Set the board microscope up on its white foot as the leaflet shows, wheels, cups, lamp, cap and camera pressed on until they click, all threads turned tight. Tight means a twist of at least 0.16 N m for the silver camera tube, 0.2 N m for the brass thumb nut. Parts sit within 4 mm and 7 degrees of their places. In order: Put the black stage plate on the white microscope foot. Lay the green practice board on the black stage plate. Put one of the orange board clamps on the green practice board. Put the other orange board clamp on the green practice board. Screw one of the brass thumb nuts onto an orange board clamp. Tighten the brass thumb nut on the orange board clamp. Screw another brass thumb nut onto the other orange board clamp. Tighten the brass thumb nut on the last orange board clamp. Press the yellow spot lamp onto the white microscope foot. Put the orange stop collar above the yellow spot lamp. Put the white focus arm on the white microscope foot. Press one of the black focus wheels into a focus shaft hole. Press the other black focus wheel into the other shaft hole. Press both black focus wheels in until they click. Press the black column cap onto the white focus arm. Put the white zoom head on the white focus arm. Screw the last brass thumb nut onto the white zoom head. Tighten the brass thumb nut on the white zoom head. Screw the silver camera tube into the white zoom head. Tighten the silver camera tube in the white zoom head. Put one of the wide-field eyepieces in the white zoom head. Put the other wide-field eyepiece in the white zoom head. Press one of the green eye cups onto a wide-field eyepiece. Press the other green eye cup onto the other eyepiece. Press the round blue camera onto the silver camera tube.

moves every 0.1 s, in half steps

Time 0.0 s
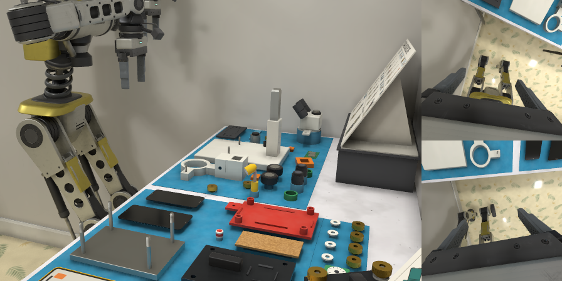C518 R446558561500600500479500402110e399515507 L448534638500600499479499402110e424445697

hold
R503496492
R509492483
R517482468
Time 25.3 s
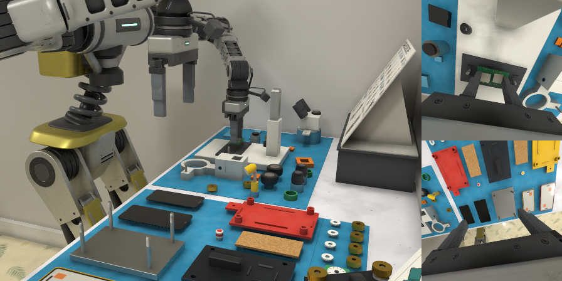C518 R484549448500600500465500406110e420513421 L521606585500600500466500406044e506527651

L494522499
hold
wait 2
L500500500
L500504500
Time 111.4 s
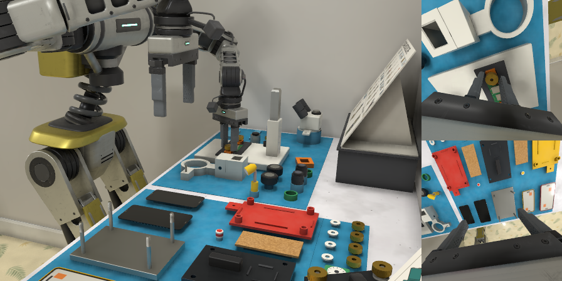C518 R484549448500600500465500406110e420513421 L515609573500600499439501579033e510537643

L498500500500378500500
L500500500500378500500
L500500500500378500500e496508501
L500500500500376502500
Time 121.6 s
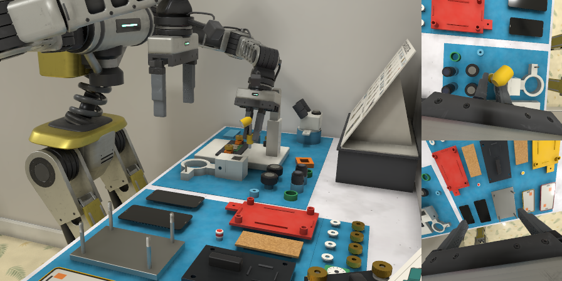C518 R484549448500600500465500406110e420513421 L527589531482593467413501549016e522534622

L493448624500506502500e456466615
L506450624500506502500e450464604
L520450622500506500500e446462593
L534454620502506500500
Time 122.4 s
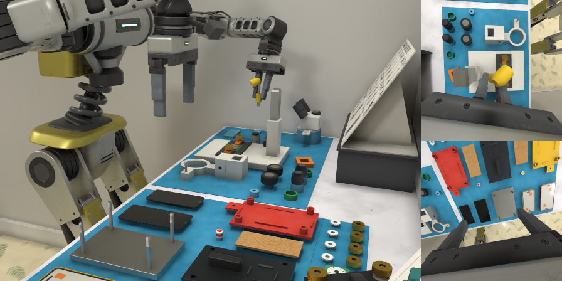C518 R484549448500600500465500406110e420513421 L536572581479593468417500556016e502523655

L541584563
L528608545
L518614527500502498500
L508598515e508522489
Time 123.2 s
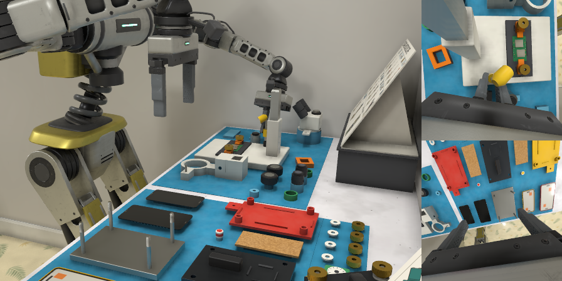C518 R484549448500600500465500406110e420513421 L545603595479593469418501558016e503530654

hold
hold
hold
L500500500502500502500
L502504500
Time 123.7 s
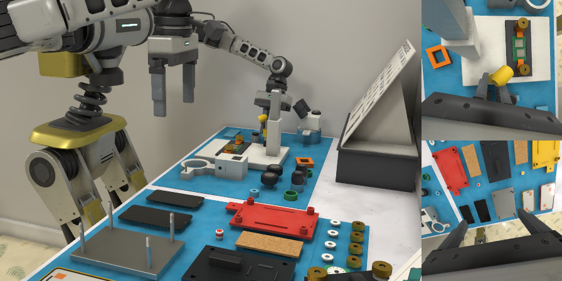C518 R484549448500600500465500406110e420513421 L545603595478593470418500558016e503530653

L504508501
L502510500
L500510500
L500512500
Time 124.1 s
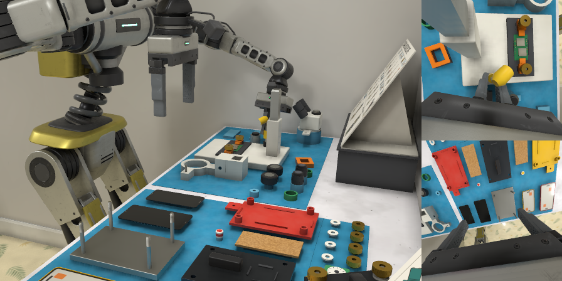C518 R484549448500600500465500406110e420513421 L546605595478593470418500558016e503530653

L498514498
L497514495
L497516495
L497516495
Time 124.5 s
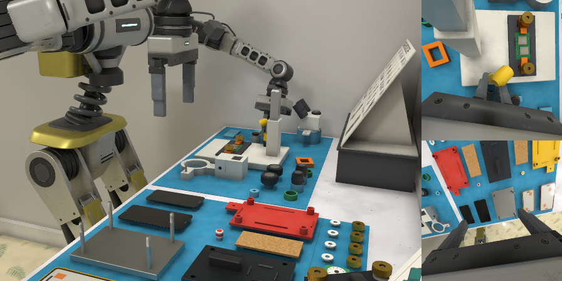C518 R484549448500600500465500406110e420513421 L546606595479593470418500558016e503531652

L497518495
L497522495
L497524495
L497524495
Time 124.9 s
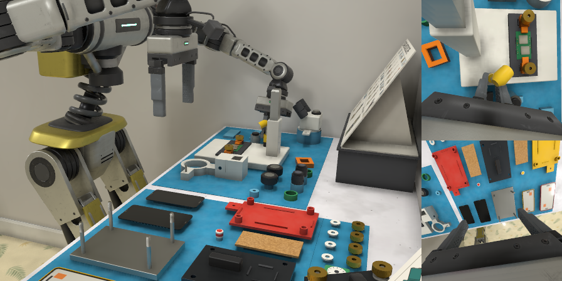C518 R484549448500600500465500406110e420513421 L546608595478593470418500558016e504532652

L497524495
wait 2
L497518495
L497512495
L497506495
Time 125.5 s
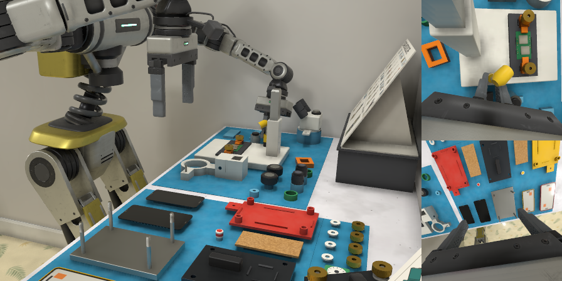C518 R484549448500600500465500406110e420513421 L546608595478593470418500558016e504532652

L497502495
L497500495500498500500
L499500496500494500500
L499500496498492502500
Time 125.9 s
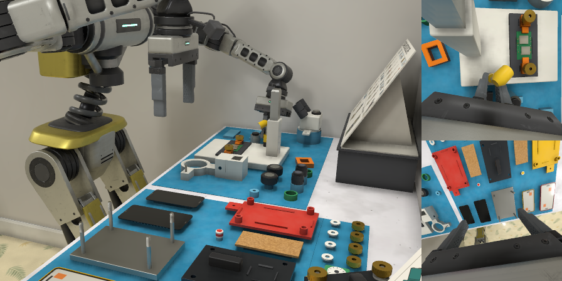C518 R484549448500600500465500406110e420513421 L546608595479593470417500556016e503532652

L499500496498490502500
L499500496500490502500
L499500496500490500500
L499502496498492500500
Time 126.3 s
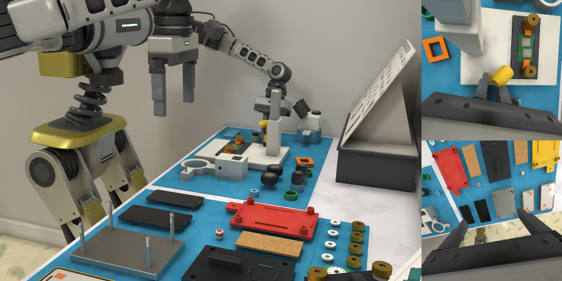C518 R484549448500600500465500406110e420513421 L546608595481593469414499550016e502531653

L499502496498492500500
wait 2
L499498496
L499496496
hold
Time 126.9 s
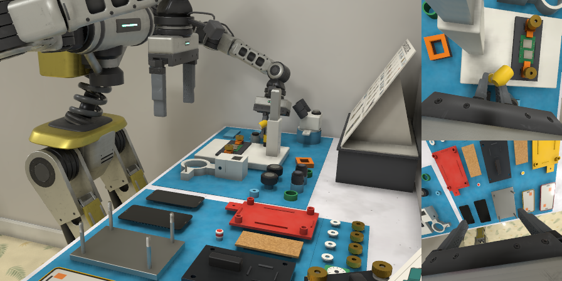C518 R484549448500600500465500406110e420513421 L546608595483593468412500547016e502531654

hold
hold
L499498496
L499500496498500502511
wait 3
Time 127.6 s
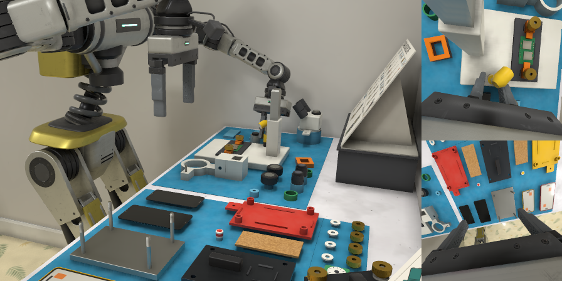C518 R484549448500600500465500406110e420513421 L545608595482593467412500548027e502531654

L500496502
L503478509
L510458514
L520448513
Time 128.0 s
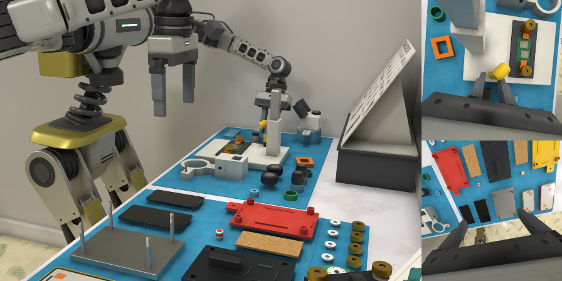C518 R484549448500600500465500406110e420513421 L547602596482593467412500547027e501530655

L532448513500498500531
L561466513500492500500
L589488515500484500500
L608500520500478500500
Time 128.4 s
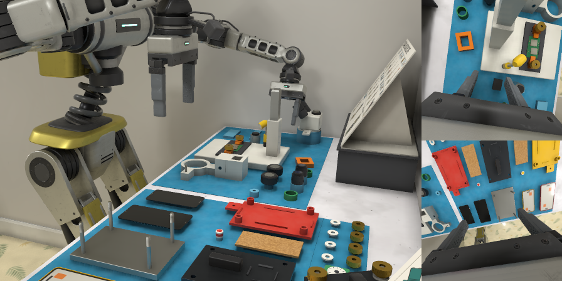C518 R484549448500600500465500406110e420513421 L559596599484593466409500542058e505530651

L612502523500476500500e552510435
L594502510500478500500
L569504488500480498500
L529506454502480498500
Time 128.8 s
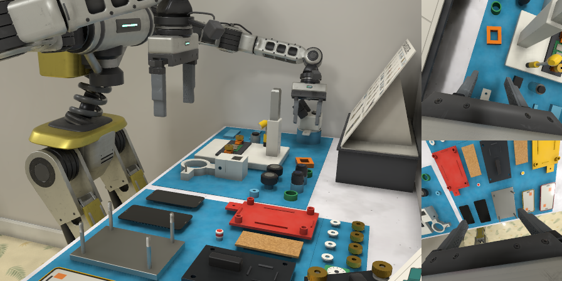C518 R484549448500600500465500406110e420513421 L579596600490593463403500525058e515532638

L499508425502480498500
L474516401502476498500
L461526393500474498500e495508503
L467546408500480500500e502514488
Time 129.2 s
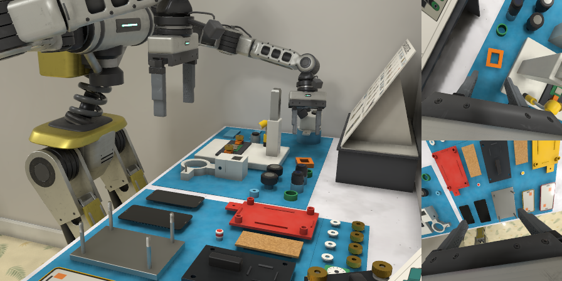C518 R484549448500600500465500406110e420513421 L573601579497593463400501509058e515534637

L482560431500486500500
L492558456
L497544477498498500500
L501524492
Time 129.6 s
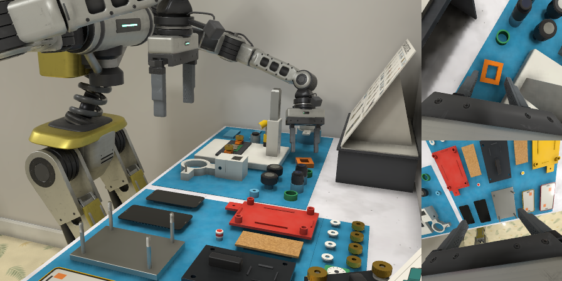C518 R484549448500600500465500406110e420513421 L572612571499593463400500504058e517538632

hold
hold
L500500500
hold
L501510496
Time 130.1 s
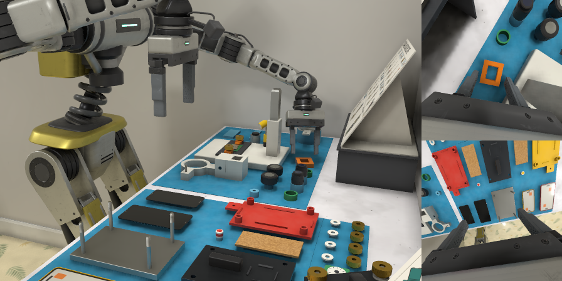C518 R484549448500600500465500406110e420513421 L572612571499593462400500504058e517539631

L499520492
L500524490
L500524490502500500500
L499518494
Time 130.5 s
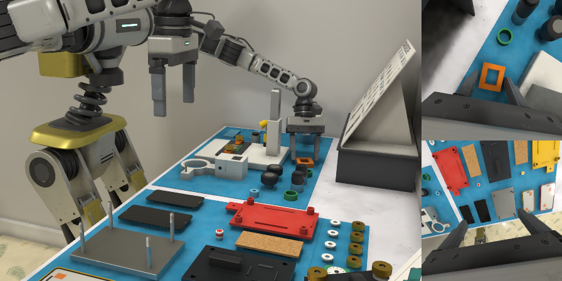C518 R484549448500600500465500406110e420513421 L572617569499593463400500504058e517542628

L499510496500500500482
L500504498
hold
L500500500
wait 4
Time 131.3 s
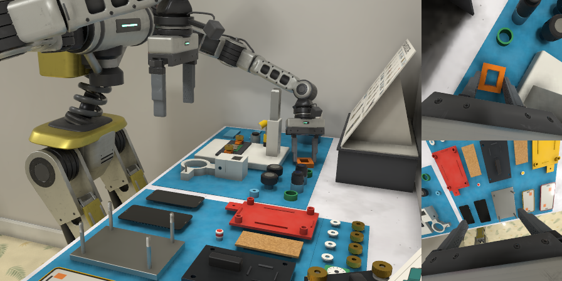C518 R484549448500600500465500406110e420513421 L572618569499593463400500504046e517542628

L500476500
L500448500500502500500
L500412500500506500500
L496388501500512502500e505448523
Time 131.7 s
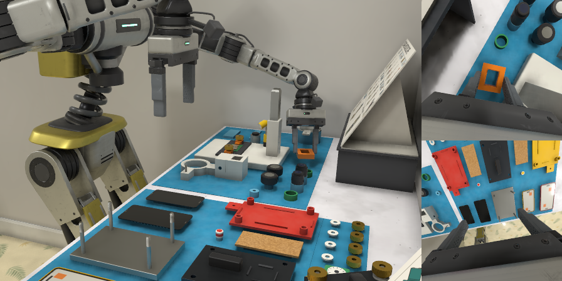C518 R484549448500600500465500406110e420513421 L572608569498593463400500506046e517538631

L496370501500516500500e505442521
L492364501500520500500e504444517
L488362502500520502500e502448512
L485364504500520502500e503452507
